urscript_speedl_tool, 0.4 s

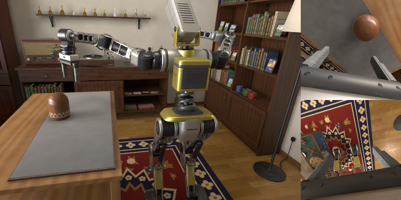R 263 267 1513, 0 100 0, 98 0 19, 110. L -404 285 1023, 0 100 0, -75 0 66, 110. Camera 519, 1 36 93, 100 -3 0

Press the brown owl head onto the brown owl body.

halt
